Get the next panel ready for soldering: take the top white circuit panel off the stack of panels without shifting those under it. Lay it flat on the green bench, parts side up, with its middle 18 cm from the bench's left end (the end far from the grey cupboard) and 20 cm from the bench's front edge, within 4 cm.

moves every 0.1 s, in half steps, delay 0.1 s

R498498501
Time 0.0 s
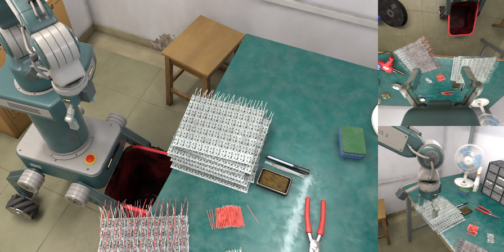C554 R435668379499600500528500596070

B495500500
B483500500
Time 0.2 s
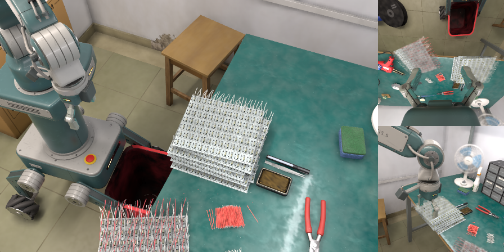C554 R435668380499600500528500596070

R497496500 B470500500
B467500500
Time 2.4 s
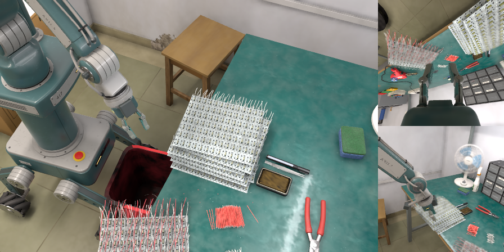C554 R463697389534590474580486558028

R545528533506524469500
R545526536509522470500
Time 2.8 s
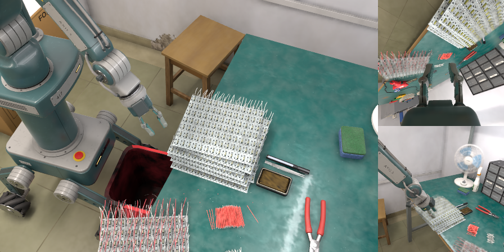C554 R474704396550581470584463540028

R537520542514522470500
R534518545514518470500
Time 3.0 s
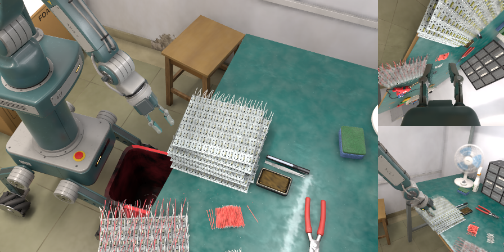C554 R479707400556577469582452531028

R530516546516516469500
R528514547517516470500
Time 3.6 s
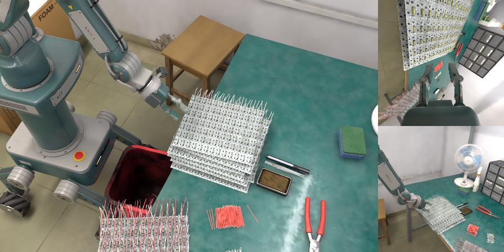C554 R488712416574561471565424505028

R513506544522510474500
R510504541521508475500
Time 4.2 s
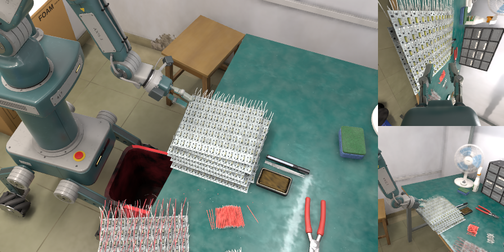C554 R491714426583550476548413486028

R497498500500500500500
hold
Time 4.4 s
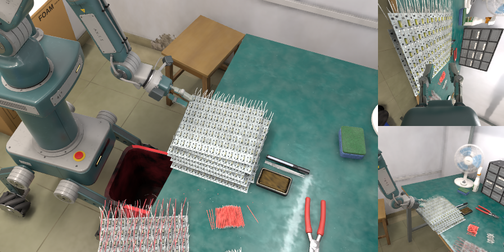C554 R491714426583550476548413486028

hold
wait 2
R497494497
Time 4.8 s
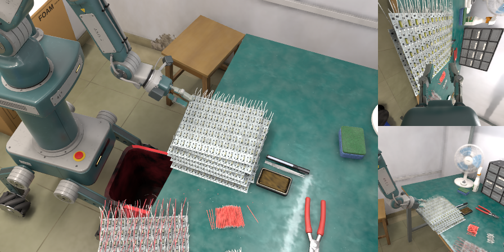C554 R491714426583550476548413486028

hold
hold
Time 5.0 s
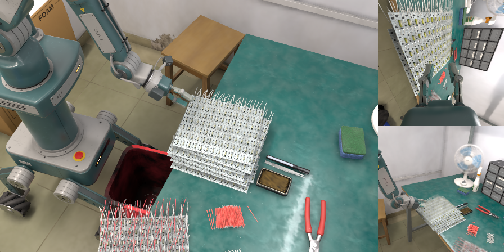C554 R491714426583550476548413486028

hold
R524510491499500496500
R550524482497500490500
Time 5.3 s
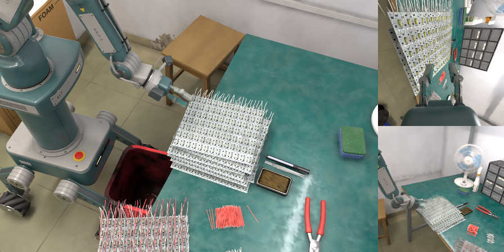C554 R491714425583550476548413486028

R559532477497500487500
R555528478498500488500
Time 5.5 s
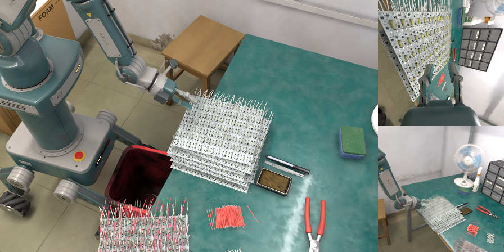C554 R498718423585546475544411487028

R541528484
R525526492
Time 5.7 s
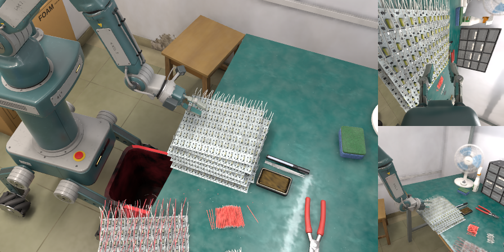C554 R504721421587543475541410488028

R509524498499500498500
R497520500
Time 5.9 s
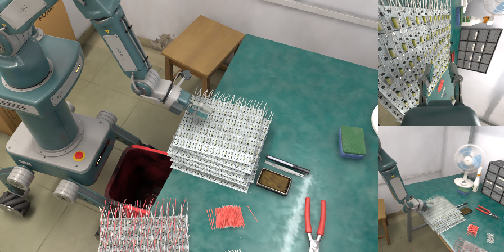C554 R506724420587543475541410488028

R487510503
R478504505
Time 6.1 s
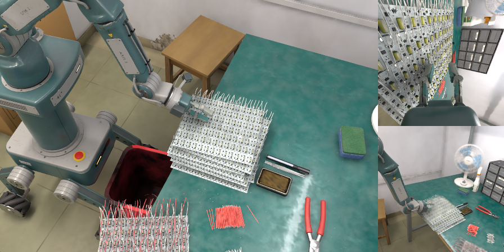C554 R506726420587542474540409488027

R468500508
R462498508
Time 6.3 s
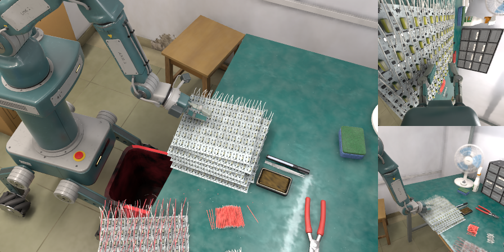C554 R504726421587542474540409488027

R461498509
R465496508
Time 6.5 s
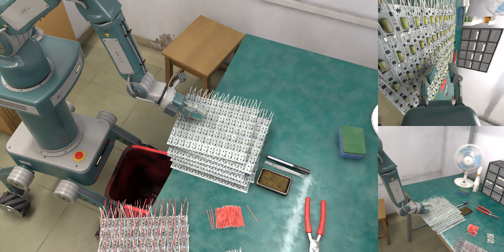C554 R499726422587542474540409488027

R477486506
R483474504500500497500
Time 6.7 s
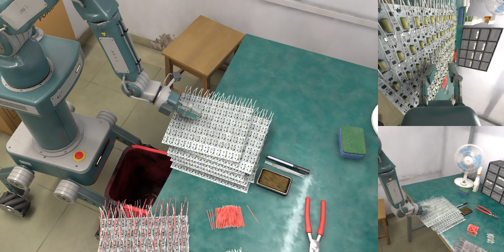C554 R497726423587542474540409488027

R464474509497500487500
R437482515494500477500
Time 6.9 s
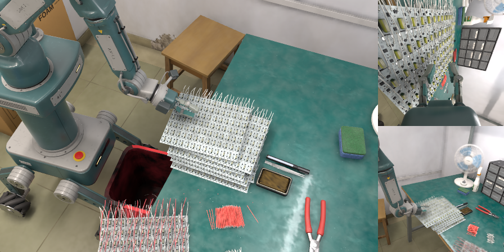C554 R495724424587541474540409488027

R421494521492500471500
R420504522490500469500
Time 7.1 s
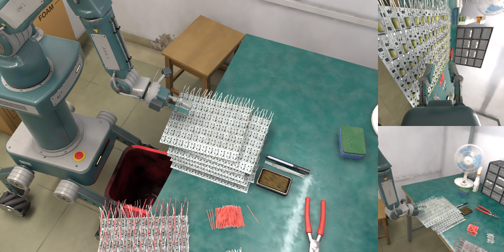C554 R487722426591531473530405491028

R430520519490500469500
R445534514492500471500
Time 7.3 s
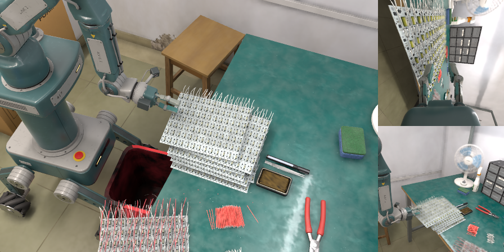C554 R478723428594520472519402494028

R468544508492500475500
R491544502493500479500
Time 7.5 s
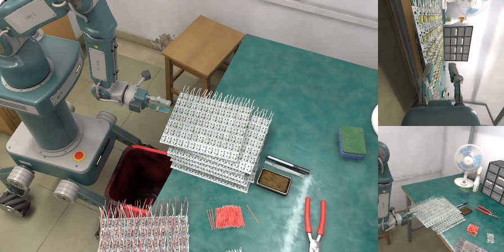C554 R474726430595512472512401496028

R516530494496500485500
R534512491498500491500
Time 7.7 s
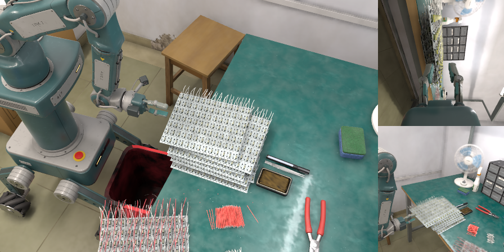C554 R474732430596503472503400499028

R540502488
R535498489
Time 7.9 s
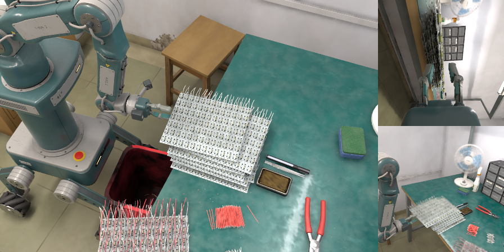C554 R478733429596500472500400500028

R519496492
hold
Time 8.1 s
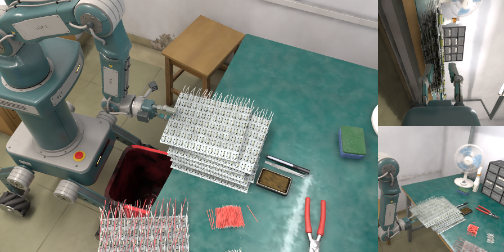C554 R482733427596500472500400500028

hold
hold
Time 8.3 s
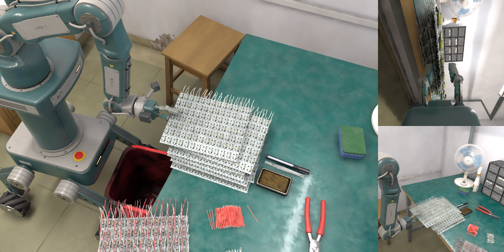C554 R482733427596500472500400500028

R497496500500500500472
hold
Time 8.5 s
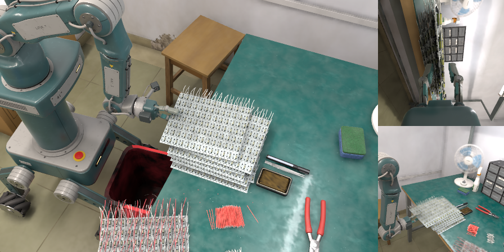C554 R482733427596500472500400500025

hold
hold
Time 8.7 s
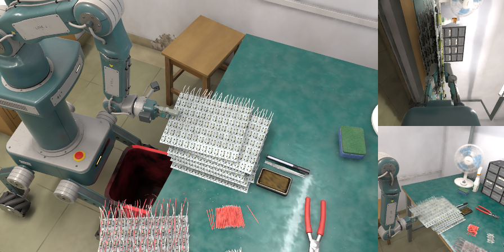C554 R482733427596500472500400500006

hold
hold
R500494500
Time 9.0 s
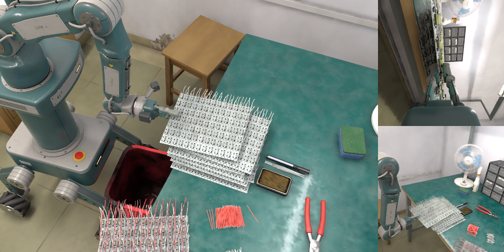C554 R482733427596500472500400500006

R500484500
R504472505
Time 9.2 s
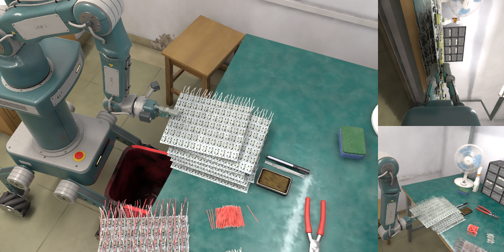C554 R482732427596501472501400500006

R516464513
R538464531500502497500
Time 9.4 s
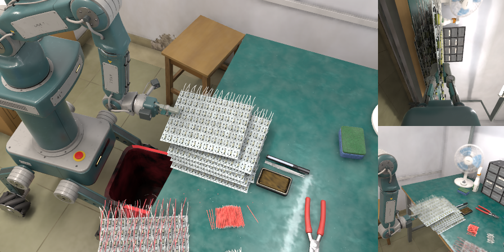C554 R484729429596501472501400500006

R561470549499504496500
R575480563500504497500
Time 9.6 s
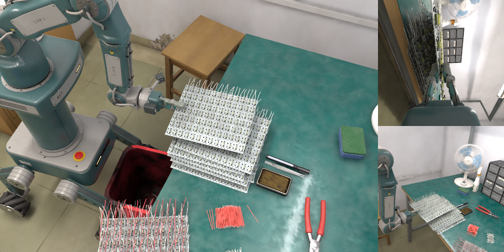C554 R490726434595500470500400500006

R579488567500504497500
R579494567499504498500
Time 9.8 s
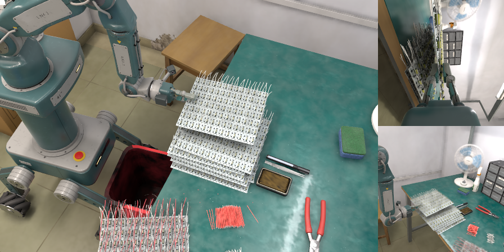C554 R497725439595500469500400499006

R577496566500504500500
R579496565500504500500
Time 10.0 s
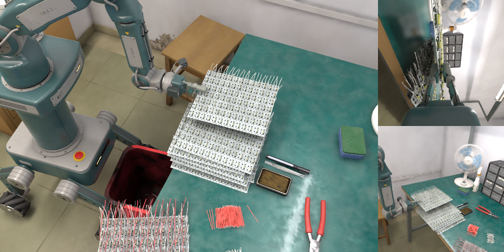C554 R508725448594500467500400500006

R579496565499504498500
R578496563500504500500
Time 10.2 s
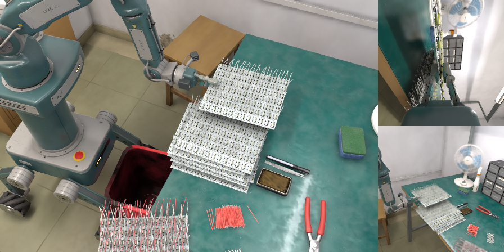C554 R517725455594500465500400500006

R578496563501504502500
R578496563503504503500
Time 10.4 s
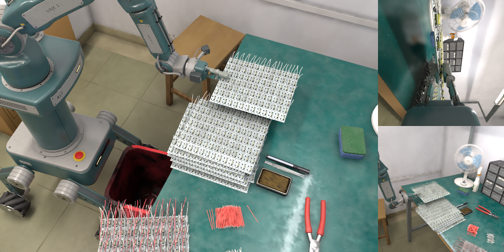C554 R526725462593501463501400499006

R579496565502504506500
R574504561504504507500
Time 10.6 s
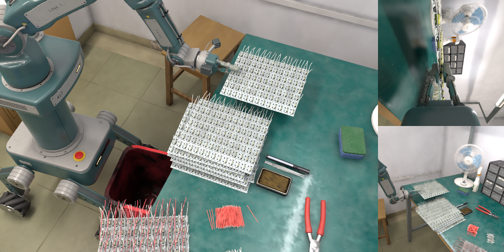C554 R534725469592504461504400498006

R567516556504504507500
R554526544503502510500
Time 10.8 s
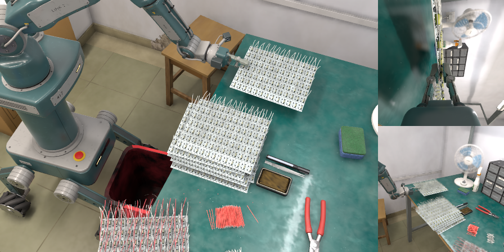C554 R540726474591507460506400497006

R537534529505502512500
R520532515505500509500
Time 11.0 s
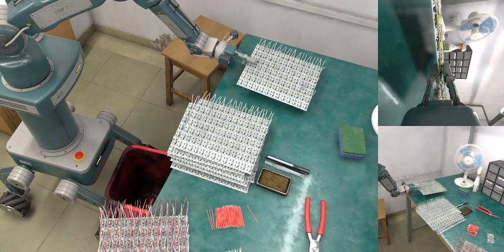C554 R547731479590513459512401494006

R507522505504500507500
R500508497501500504500
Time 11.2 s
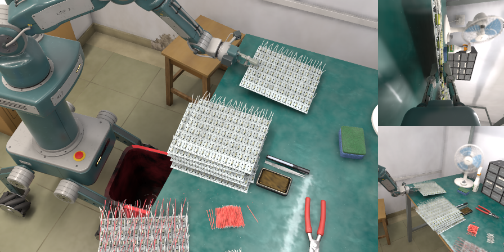C554 R548734480590516460514401493006

hold
hold
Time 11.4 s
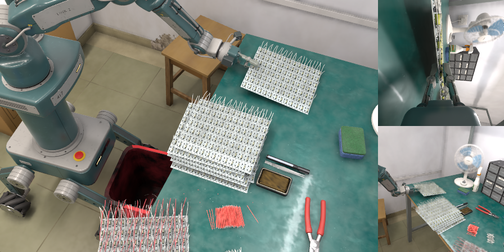C554 R548735480590517460516402493006

hold
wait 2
R500498497506500513529
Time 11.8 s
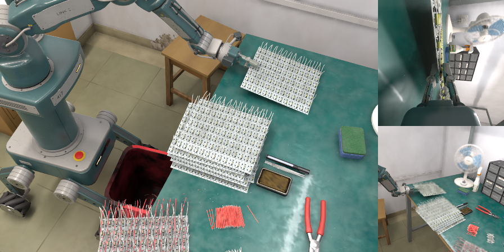C554 R548735480590517460516402493006

R500500497512500524500
R502502496515500531500
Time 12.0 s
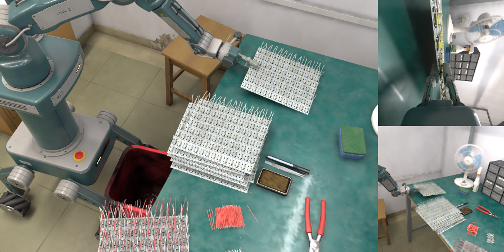C554 R548735479589521460519402492008

R502500499515500534500
R500500500515500534500
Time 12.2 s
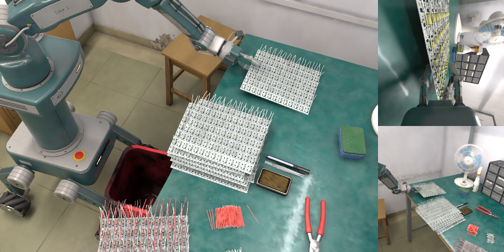C554 R549736479585537461533407485035

R497500500515500534500
R494500499515500531500
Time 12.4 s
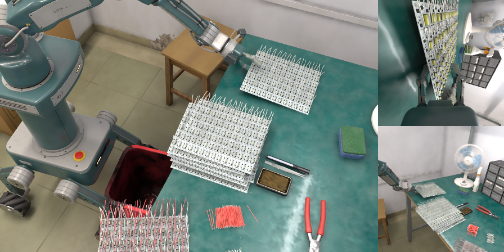C554 R549736479579549463545413480035

R493496504514498527500
R485496507508498516500
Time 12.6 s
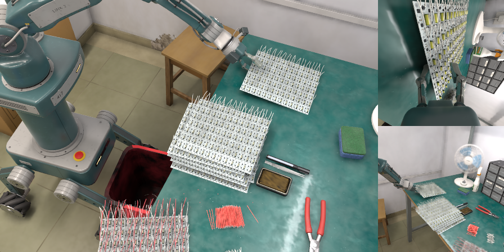C554 R548736479574557466552418476035

R481496508
R474496509501500502500
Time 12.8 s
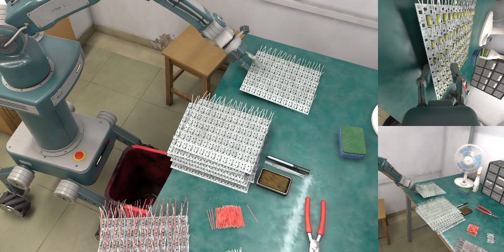C554 R547736480571563468558423474035

R468492511
R459476516
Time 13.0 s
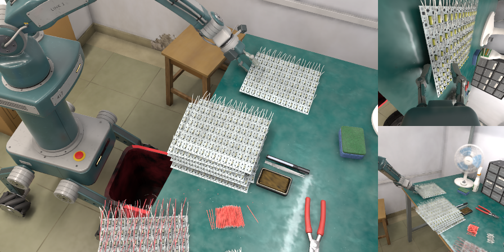C554 R545736481570564469558423473035

R453458518
R453442518
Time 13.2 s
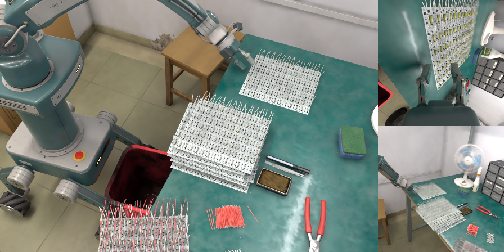C554 R541735483570564469558423473035

R460436515
R478456508
